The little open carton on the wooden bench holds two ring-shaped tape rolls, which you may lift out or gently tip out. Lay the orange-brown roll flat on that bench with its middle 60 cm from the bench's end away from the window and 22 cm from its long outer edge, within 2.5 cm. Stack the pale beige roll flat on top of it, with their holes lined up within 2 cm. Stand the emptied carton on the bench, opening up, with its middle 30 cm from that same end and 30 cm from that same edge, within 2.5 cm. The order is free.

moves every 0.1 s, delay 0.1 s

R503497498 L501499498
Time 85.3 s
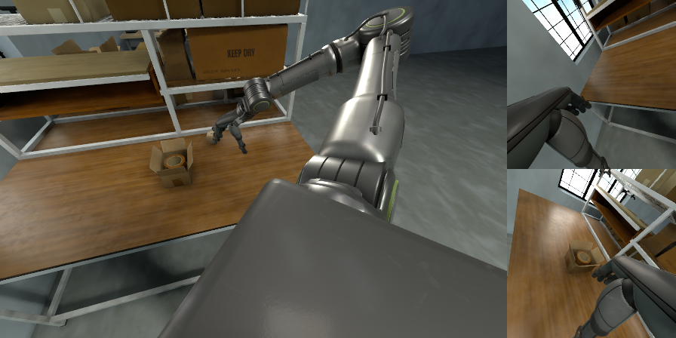C545 R476619399500600499414500551114t518487647i525624648m505625649r485625645l467623622e577529383 L319621260500600500586500449114t518513647i525376648m505376649r485375645l467377622e380625198

Rm500498500
Ri497500500m500477498r500488501l500497501
Ri495500500m500448482r500451492l502474508
R503498498i494500499m502437454r502430465l507437495
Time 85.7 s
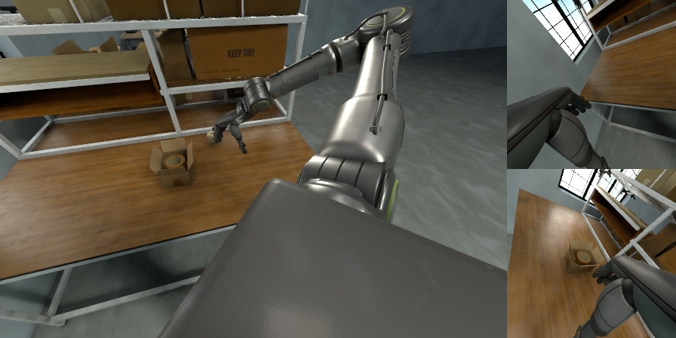C545 R476619399500600499414501551111t518487647i523624648m505609648r485616646l467620624e577528383 L320621260500600500586500449114t518513647i525376648m505376649r485375645l467377622e380625198

Rm503455450r503442437l509429462
Ri498502499m502482465r503473449l506455446
Rr501495475l501488458
Rm500499492l500501484
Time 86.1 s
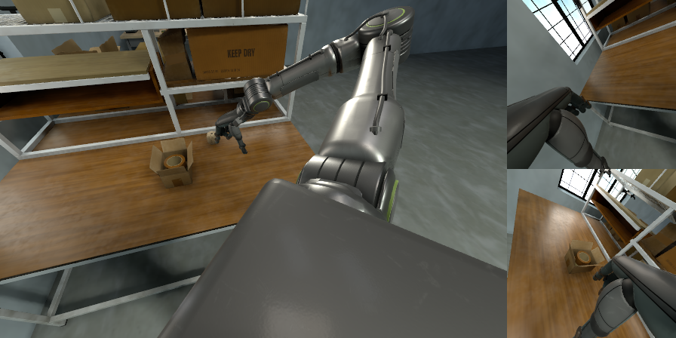C545 R476619399500600499414501551081t518487647i518620649m507552595r488547585l475544583e577529383 L320621260500600500586500449114t518513647i525376648m505376649r485375645l467377622e380625198

Ri499500500r500501495l500501494
R501498501501501500500t500503501i500496500l501501496
R498499502t500507501i500493500
R493502504501502501500t500510501i500491500
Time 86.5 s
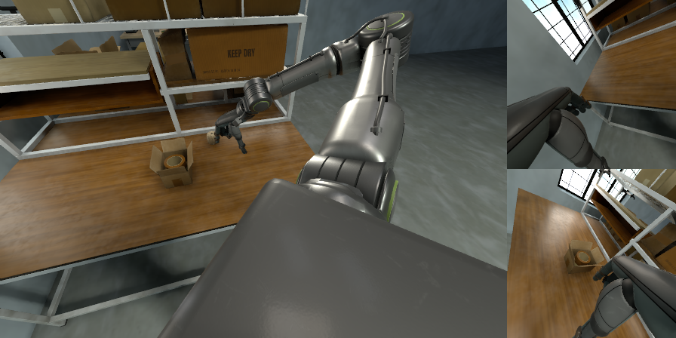C545 R476619400500600500415500552078t518489647i518617649m507552589r488548579l475546571e578531383 L320622260500600500586500449114t518513647i525376648m505376649r485375645l467377622e380625198

R488505505500502501500t500511500i500490500
R484507506500503501500t500510500i500490500
R480508507501503500500t500510500i500490500
R475509509501504500500t500510500i500490500 L499500498
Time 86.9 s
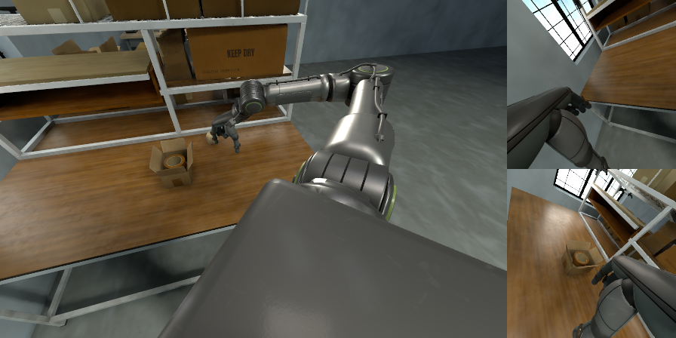C545 R471621402499600499416500554058t518503648i518604649m507552589r488548579l475546571e580557385 L319621260500600500586500449114t518513647i525376648m505376649r485375645l467377622e380625198

R471511510502504501500t500511500i500489500
R468512512502505501500t500510500i500489500
R464515515502506501500t500510500i500489500
R459516518502507501500t500510500i500494500
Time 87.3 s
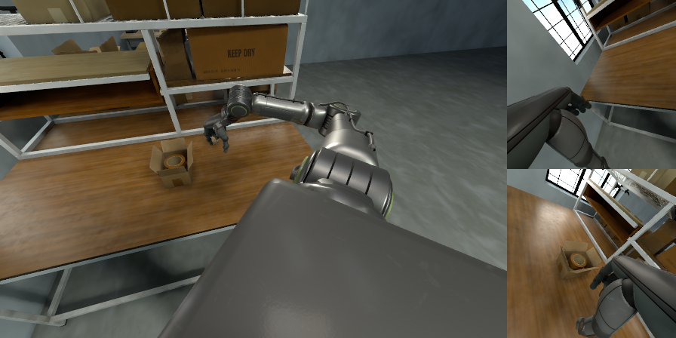C545 R461625407498600501419498558038t518515648i518591649m507552589r488548579l475546571e570585386 L319622260500600500586500449114t518513647i525376648m505376649r485375645l467377622e380625198

R454519520502508502500t500510500i500495500
R449521522502509502500t500499500i500498500
R446522523503509502500t500506499i500489499m500500498r500500498l500500499
R445522524503509502500t500501500i500499500m500500499r500501500l500500501
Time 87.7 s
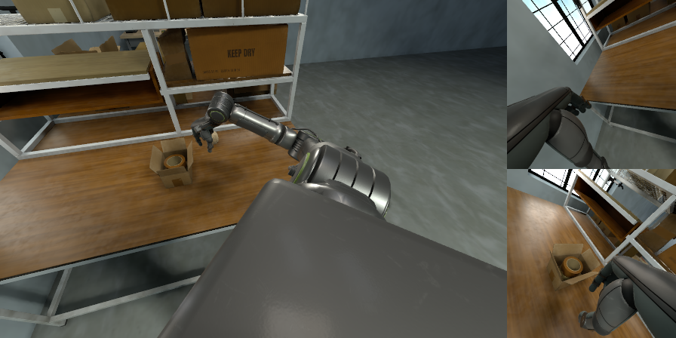C545 R444633414497600502425496566028t518523648i518585649m507552589r488548579l475546571e547609382 L320621260500600500586500449114t518513647i525376648m505376649r485375645l467377622e380625198

R445523524503510502500t500505500i500499500r500500501l500500501
R446523524503511502500t500505499i500496499r500500501l501500500
R446523524504510502500t501514497i501485496m500500497r500500497l501500497
R446523525504507501500t499500500i500501500m500500501r500500499l500500499
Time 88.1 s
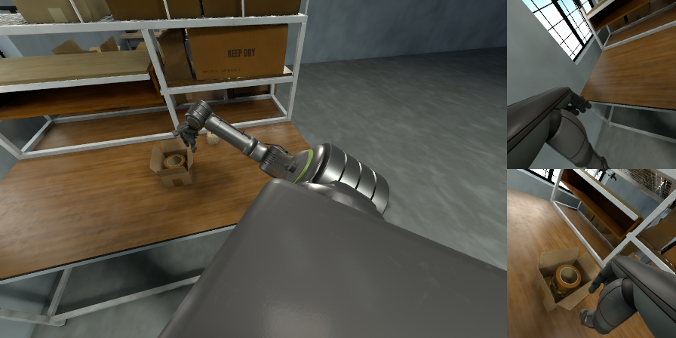C545 R424641423495600504433494574018t518529647i519579649m507552587r488548579l475546571e522622376 L320622260500600500586500449114t518513647i525376648m505376649r485375645l467377622e381625198

R446522525503504501500t499497501i499507501r500500501l500500501
R447522526i499509502
R452520524r500500501
R459517520t500499500
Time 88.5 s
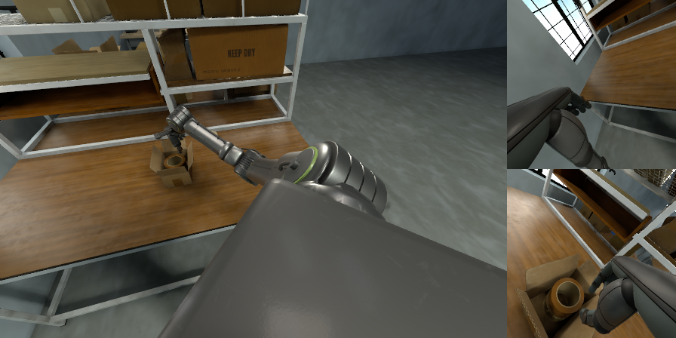C545 R404650432495600505437493577020t518529648i518582649m507552588r488548579l475546571e499623371 L320622260500600500586500449114t518513647i525376648m505376649r485375645l467377622e381625198

R470512516
R480507511
R490503508
R497501504
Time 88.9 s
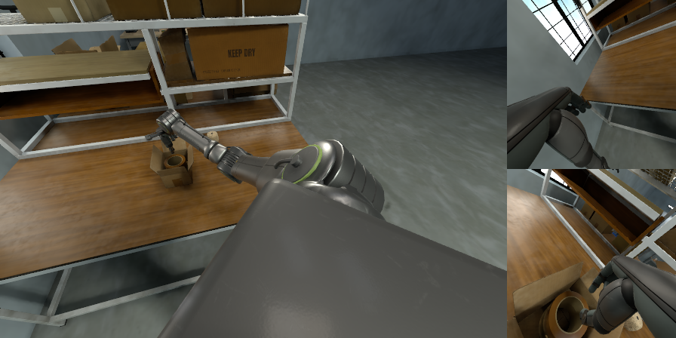C545 R393655437495600506437493577020t518529648i518582649m507552589r488548579l475546571e486617369 L320622260500600500586500449114t518513647i525376648m505376649r485375645l467377622e381625198

hold
hold
hold
hold
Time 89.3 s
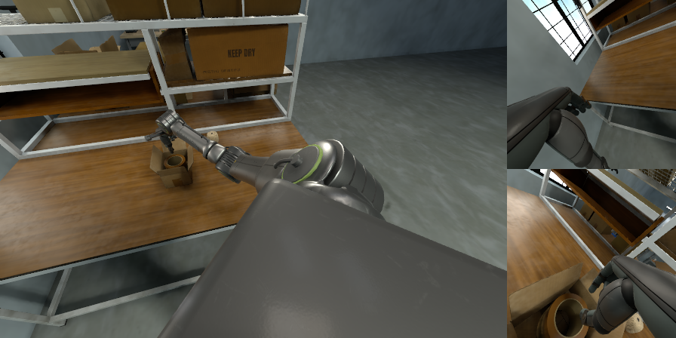C545 R393655438495600507437491577020t518529648i518582649m507552589r488548579l475546571e484617369 L320621260500600500586500449114t518513647i525376648m505376649r485375645l467377622e381625198

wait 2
R502497499
hold
R502497499
hold
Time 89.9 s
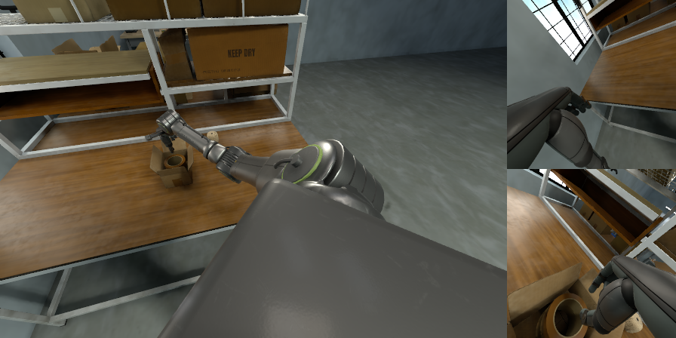C545 R393655439495600507437491577020t518529648i518582649m507552589r488548579l475546571e485617369 L320621260500600500586500449114t518513647i525376648m505376649r485375645l467377622e381625198

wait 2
L501500499
R501497498e495500500 L501503499e500503501
Re495504502 L501508498e500509501
Re495508503 L501514498e499514501
Re495511504 L500518498e499518501
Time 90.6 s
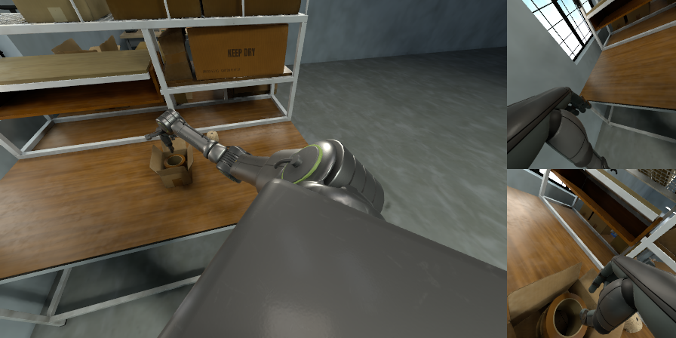C545 R393653438495600507437491577020t518529648i518582649m507552589r488548579l475546571e485617369 L320622260500600500586500449114t518513647i525376648m505376649r485375645l467377622e381625198

R500498499e495512505 L500519499e499520502
Re494512505 L500519499e499520502
R501498499e494510504 L501517499e499518502
Re495507503 L501514499e500514501
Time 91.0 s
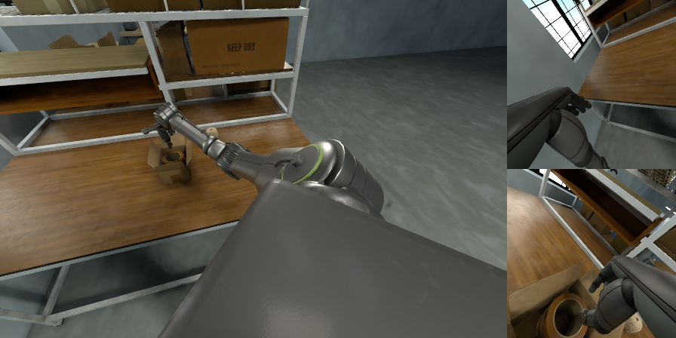C545 R393646438494600507437491577020t518529648i518582649m507552589r488548579l475546571e485615371 L320622260500600500586500449114t518513647i525376648m505376649r485375645l467377622e381625198

R501498499 L501509499e500509501
hold
hold
hold
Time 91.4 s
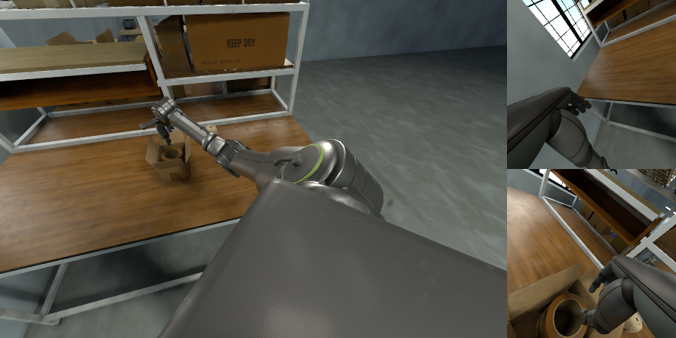C545 R393642439495600507437491577020t518529648i518582649m507552589r488548579l475546571e484613372 L320621260500600500586500449114t518513647i525376648m505376649r485375645l467377622e381625198

R499502500
R498506501
R495513503
R492520506
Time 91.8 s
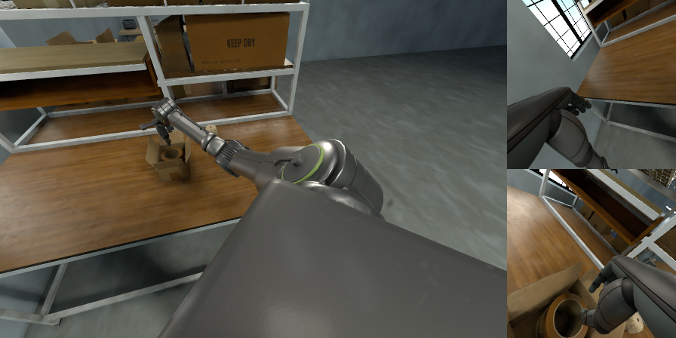C545 R392643439495600507437491577020t518529648i518582649m507552589r488548579l475546571e484613372 L320622260500600500586500449114t518513647i525376648m505376649r485375645l467377622e381625198

R489529509
R488534510
R491536508500499500500
R494533504 L501499498
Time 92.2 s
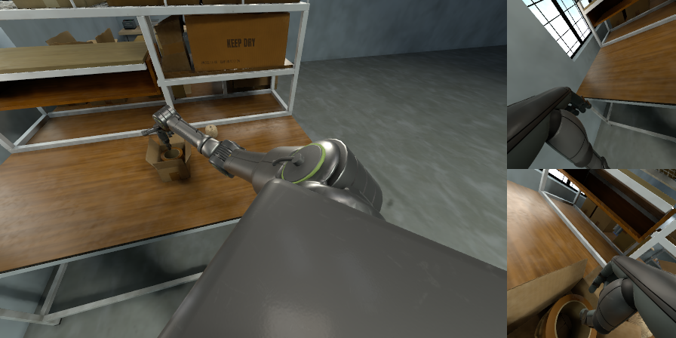C545 R388654443495600506437492577020t518529648i518582649m507552589r488548579l475546571e479611370 L320622260500600500586500449114t518513647i525376648m505376649r485375645l467377622e381625198

R498528502
R500522500t500501500i499499500
R501516499t500505500i499496500
R501512498i500496500
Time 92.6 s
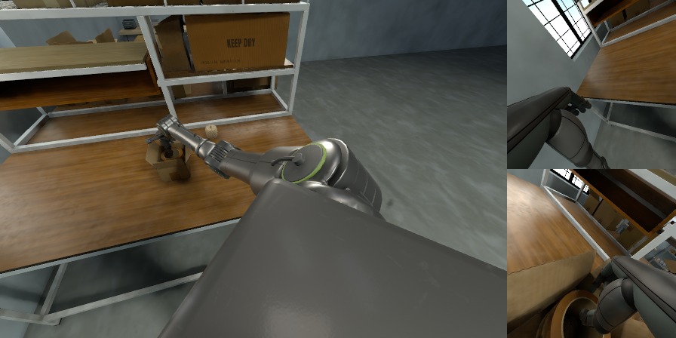C545 R387664444495600506436492577020t518529648i518582649m507552589r488548579l475546571e476611369 L320622260500600500586500449114t518513647i525376648m505376649r485375645l467377622e381625198

Rt500504500i500495500
Rt500503500i500495500
Rt500503500i500495500
Rt500503500i500495500
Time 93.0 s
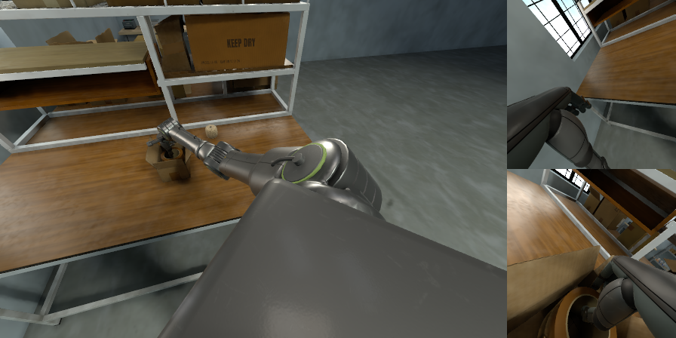C545 R387667444495600506436492577011t518535648i518576649m507551588r488548579l475546571e475611368 L320622260500600500586500449114t518513647i525376648m505376649r485375645l467377622e381625198

Rt500503500i500499500
Rt500504500i500501500
Rt500504500
Rt500504500
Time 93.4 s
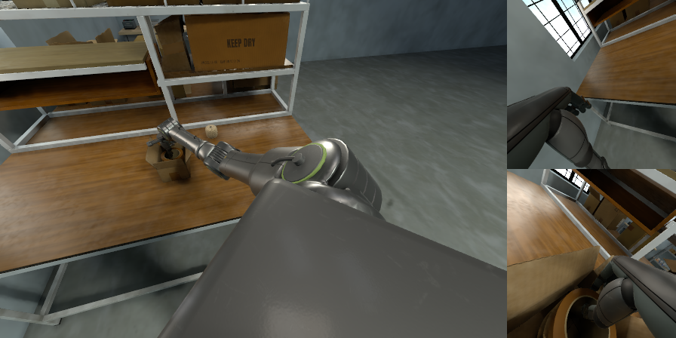C545 R387667444495600506436492577006t518539648i518575649m507552589r488548579l475546571e475611368 L320622260500600500586500449114t518513647i525376648m505376649r485375645l467377622e381625198

Rt500504500
Rt500504500
Rt500503499i500495499m500500499r500500499l500500499
Rt501508497i502489497m500500496r500500497l500500497
Rt501513495i502483495r500500496l501500497
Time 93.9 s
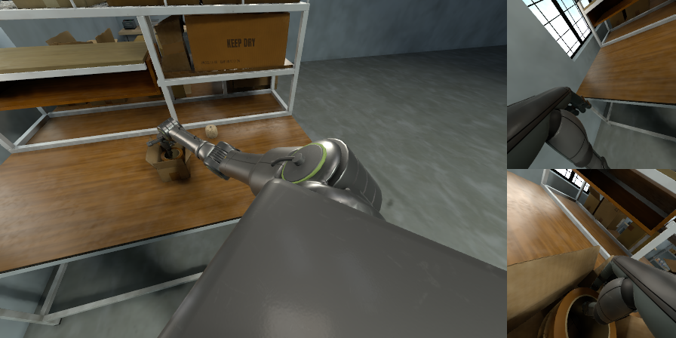C545 R387667444495600506436492577003t518542648i518575649m507552589r488548579l475546571e475611368 L320622260500600500586500449114t518513647i525376648m505376649r485375645l467377622e381625198

Rt501514495m500500496r500500496l501501497
Rt501515495m500500496r500500496l501501497 L501499499
Ri502486495m500500496l501501497
Rm500500496r500500497l500501497
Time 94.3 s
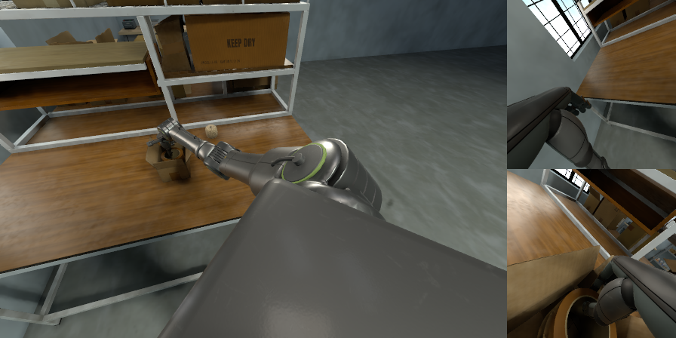C545 R387667444495600506436492577001t518543647i518572649m507552583r488548574l475547567e475611368 L320622260500600500586500449114t518513647i525376648m505376649r485375645l467377622e381625198

Rm500500496r500501497l500500497
hold
Rm500500497r500501497l500501497
Rm500500497
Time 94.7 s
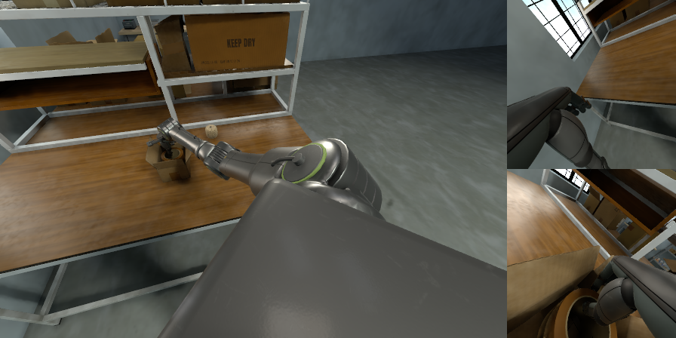C545 R387667444495600506436492577002t518543647i519572649m508552579r489548570l475548563e475611368 L320622260500600500586500449114t518513647i525376648m505376649r485375645l467377622e381625198

R501498498
R501498497m500501498r499502499l500501499
hold
hold
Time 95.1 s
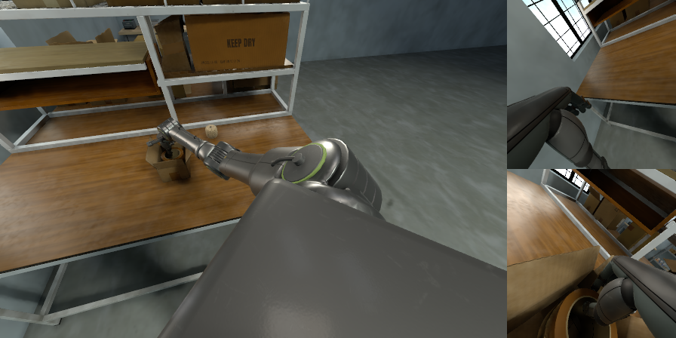C545 R387667444495600506436492577002t518543647i519572649m508553576r489549568l474549561e475611368 L320622260500600500586500449114t518513647i525376648m505376649r485375645l467377622e381625198

Rt502515495r500501499
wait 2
R501493499
R501486499
R501474499
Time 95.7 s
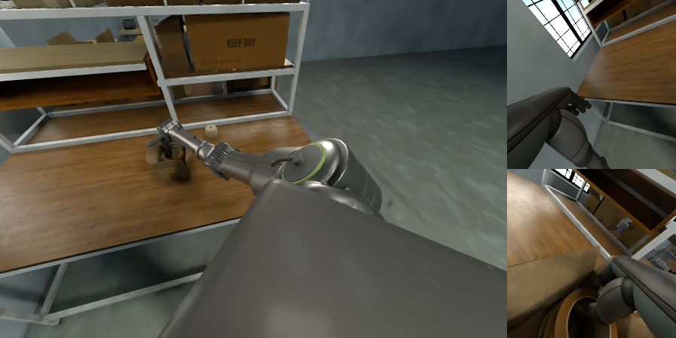C545 R387666444495600506436492577002t518543647i519572649m508553575r488551567l474550560e475612368 L320622260500600500586500449114t518513647i525376648m505376649r485375645l467377622e381625198

R502463499
R505450498
R508442496
R510443495
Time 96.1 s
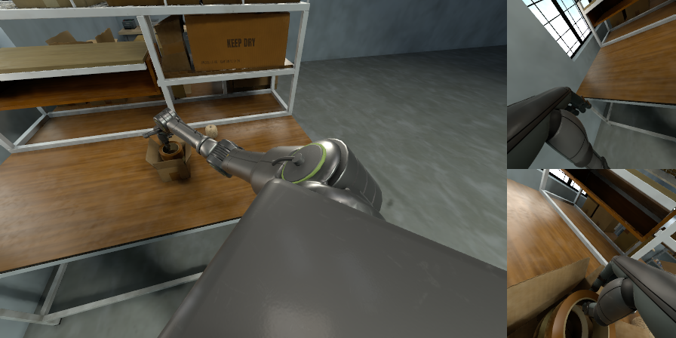C545 R388653444495600507436491577002t518542648i519571648m508553575r488551567l474550560e478611370 L320622260500600500586500449114t518513647i525376648m505376649r485375645l467377622e381625198

R510451494
R509465496
R506476497
hold
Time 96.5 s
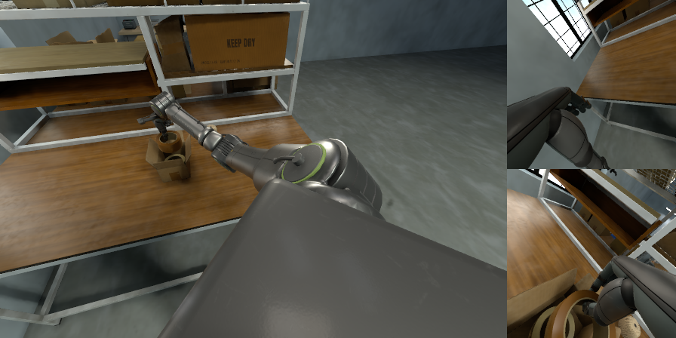C545 R391638442495600507436491577002t518542648i519571648m508553575r488551567l474550560e481608374 L320622260500600500586500449114t518513647i525376648m505376649r485375645l467377622e381625198

R501493498
hold
hold
R506497497
R512497494
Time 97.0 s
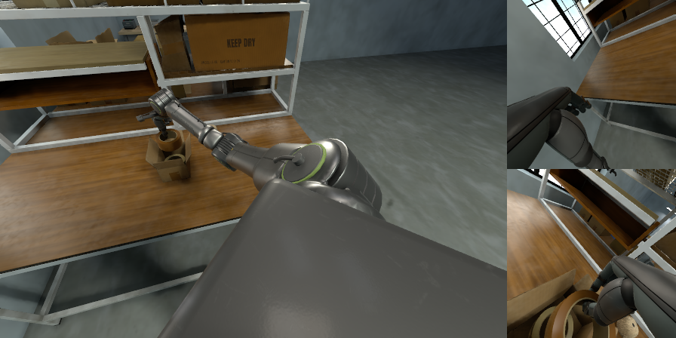C545 R391636442495600507436492577002t518542648i519571648m508553575r488551567l474550560e482607374 L320622260500600500586500449114t518513647i525376648m505376649r485375645l467377622e381625198

R522498490
R532498486t503516494i502488496
R544498482
R554498478
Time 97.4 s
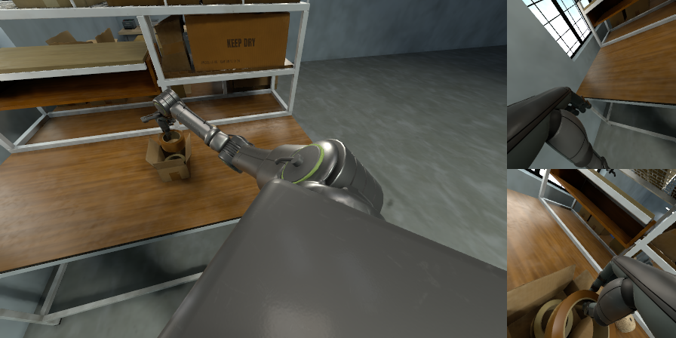C545 R398636440495600507436491577002t518542648i519571648m508553575r488551567l474550560e489611375 L320622260500600500586500449114t518513647i525376648m505376649r485375645l467377622e381625198

R561498476
R564498474499500500500
R564498474
R564498474
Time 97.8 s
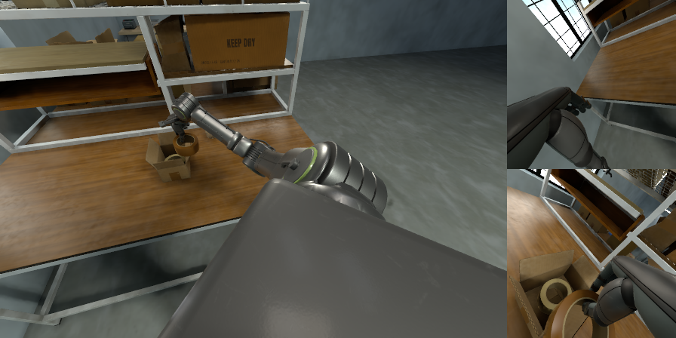C545 R417636432494600508437490577002t518542647i519571648m508553575r488551567l474550560e510618377 L320622260500600500586500449114t518513647i525376648m505376649r485375645l467377622e381625198

R564499474
R563502474
R557515476498500499500
R549530480497500498500
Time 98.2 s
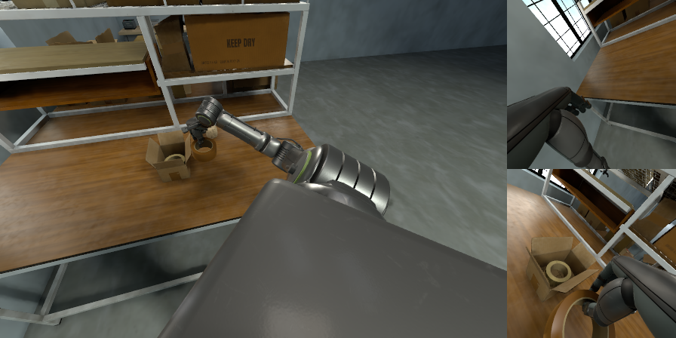C545 R439636423494600508437490577002t518542647i519571648m508553575r488551567l474550560e537617379 L320622260500600500586500449114t518513647i525376648m505376649r485375645l467377622e381625198

R533547486496500497500
R518558493496500496500
R506563497496500496500
R501562499496500497500
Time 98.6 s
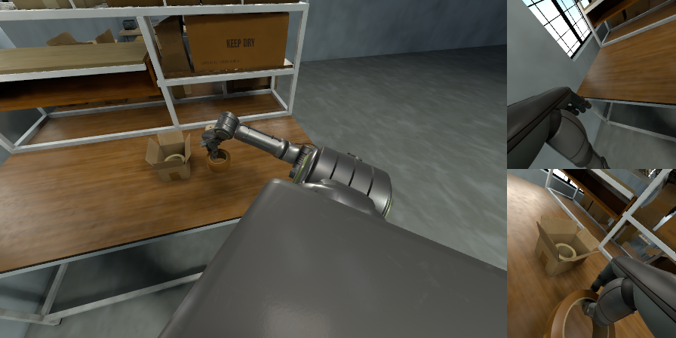C545 R452650418496600504436494577002t518542647i519571648m508553575r488551567l474550560e551621373 L319621260500600500586500449114t518513647i525376648m505376649r485375645l467377622e380625198

R500554499497500497500
R501545498498500498500
R501534498
R501527498
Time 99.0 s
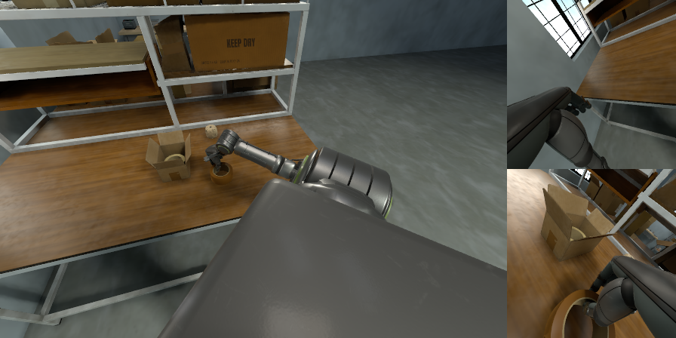C545 R453671418500600500436500577002t518542647i519571648m508553575r488551567l474550560e548631364 L320622260500600500586500449114t518513647i525376648m505376649r485375645l467377622e381625198

R500519499
R500513499
hold
R501501499
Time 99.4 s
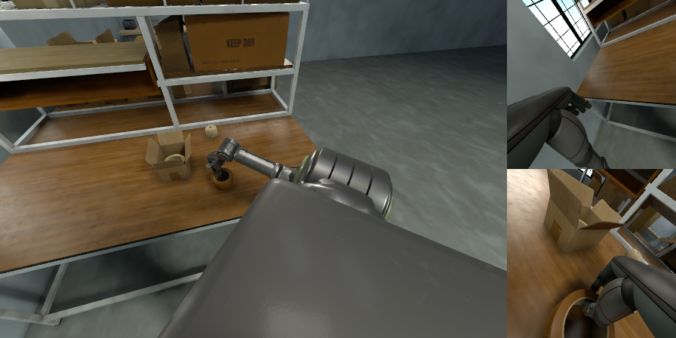C545 R453680418500600500436501577002t519542647i519571648m508553575r488551567l474550560e547635361 L320622260500600500586500449114t518513647i525376648m505376649r485375645l467377622e380625198

hold
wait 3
R499498499
hold
hold
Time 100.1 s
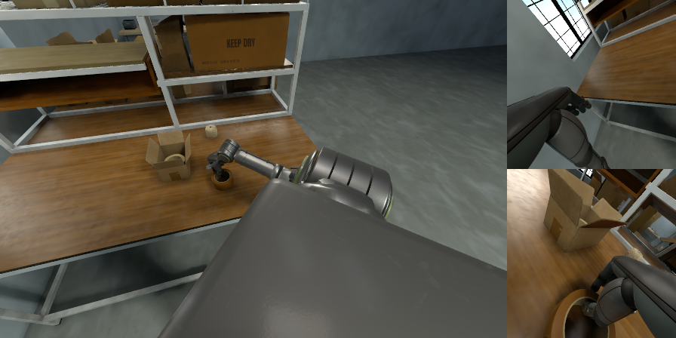C545 R453681418500600500436500577002t519542647i519571648m508553575r488551567l474550560e547636360 L320622260500600500586500449114t518513647i525376648m505376649r485375645l467377622e380625198

hold
R501499499t501512496i501491497
Rt500504499i500497499
Rt500499500i500501500
hold
Rt500499500
Ri500501500
Rt500497500i500503500
Rt500492500i499507500m500499503r500499502l500498502
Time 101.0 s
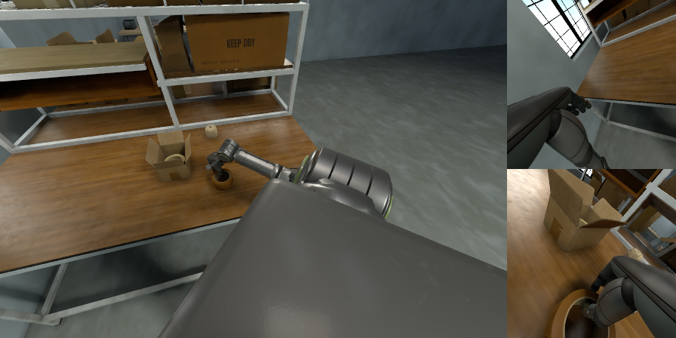C545 R453681418500600500436500577006t518540648i519573649m508553575r488551567l474550560e547636360 L320622261500600500586500449114t518513647i525376648m505376649r485375645l467377622e380625198

Rt500492500m500497505r500496504l500499504
Rt500495500i500503500m500499508r500498507l501497505
R500497499t500498500r500499505l501499506
R500493499t500497500i500503500m500500504r500500503
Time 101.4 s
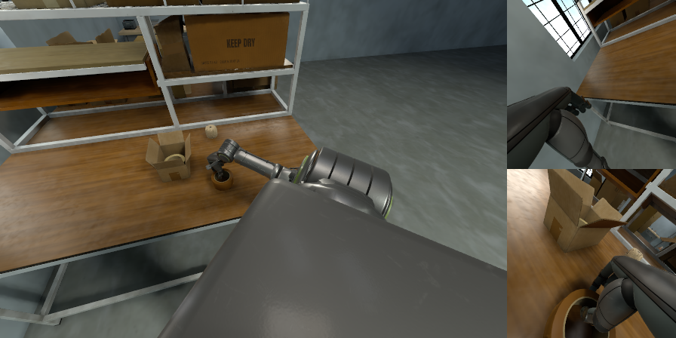C545 R453681418500600500436500577015t518532648i518580649m508551580r488548571l474548564e547636360 L320622261500600500586500449114t518513647i525376648m505376649r485375645l467377622e380625198

R500487499m500500503r500500502l500501503
R499477499m500500503r500500502l500500502
R496466500m500500503r500500502l500500502
R489455502501500501500m500500503r500500503
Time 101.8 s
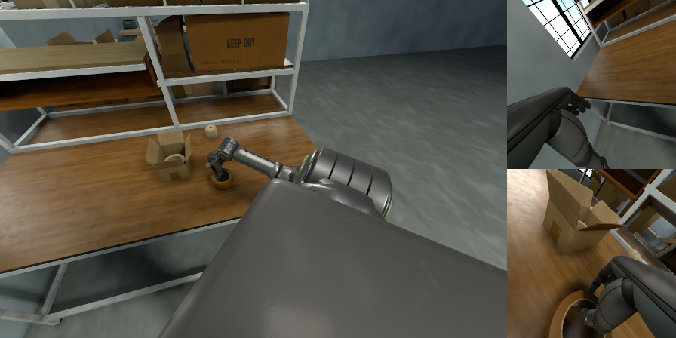C545 R453677418500600500436500577020t518530648i518583649m508551585r488548575l474547569e547634362 L320622261500600500586500449114t518513647i525376648m505376649r485375645l467377622e380625198

R480447505502500501500l501499501
R474442507502500502500r500500502
R470441509
R464446511502500501500
